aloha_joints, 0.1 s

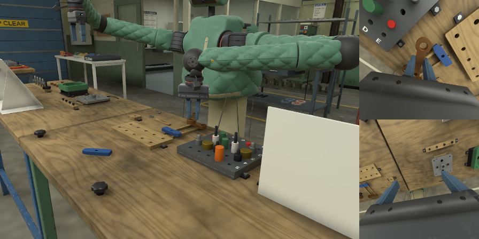R joints 107 48 -86 104 -75 103 -122, 737 -229 363, 0 0 -100, 0 -100 0, 110. L joints 92 79 -97 131 87 -86 92, 555 398 88, 0 0 -100, 64 -77 0, 20. Torso joints 666. Base. Camera 1212 1095 382, -61 -73 -31, -77 64 1
[1.607, 1.378, -1.689, 2.287, 1.511, -1.500, 1.603, 0.18, 1.864, 0.843, -1.493, 1.818, -1.309, 1.804, -2.128, 1.00, 0.666, 0.000, 0.000, 0.000]

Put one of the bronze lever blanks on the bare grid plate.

[1.605, 1.388, -1.681, 2.266, 1.518, -1.503, 1.397, 0.00, 1.862, 0.844, -1.494, 1.821, -1.311, 1.801, -2.128, 1.00, 0.668, 0.000, 0.000, 0.000]
